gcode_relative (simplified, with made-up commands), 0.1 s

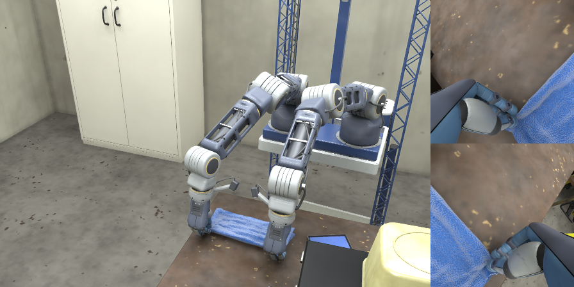R 850 -166 841, -47 -1 -88, 88 2 -47, 0, tips 12 30 105, 15 43 105, 4 42 105, -11 38 102. L 854 35 843, -47 -1 -88, -88 -2 47, 0, tips 13 -31 105, 22 -39 105, 3 -41 105, -11 -38 102. Camera 1666 267 1618, -79 -39 -48, -44 90 -1

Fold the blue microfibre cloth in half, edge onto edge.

T1 M100 (thumb) -0.5 -3.7 0.8
T1 M100 (index) 0.0 1.9 1.1
T1 M100 (middle) -1.0 1.8 -0.1
T1 M100 (ring) -0.1 2.3 1.3
T2 G91 G1 X0.0 Y0.0 Z0.0 A0.0 B0.0 C0.0 S0.4
T2 M100 (thumb) 0.3 2.5 2.0
T2 M100 (index) 0.7 -2.6 1.6
T2 M100 (middle) -0.7 -2.0 0.9
T2 M100 (ring) 0.0 -2.2 1.1
